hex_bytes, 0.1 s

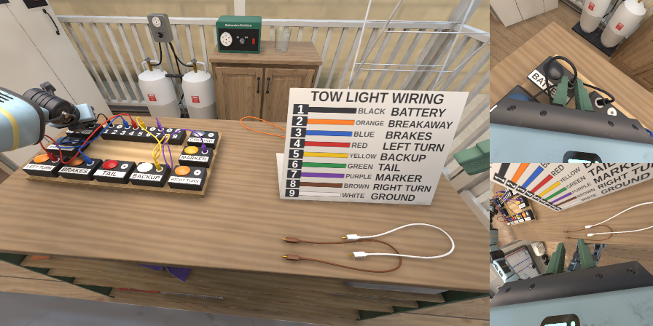R 364 228 214, -57 81 14, 81 58 -9, 26. L -564 411 581, -28 70 66, 92 0 39, 15. Base. Head 5 47. Camera 1346, 0 73 68, 100 0 0

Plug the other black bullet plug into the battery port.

7977EA8778157BD9C3C49826807761800800800C0F800800800800800
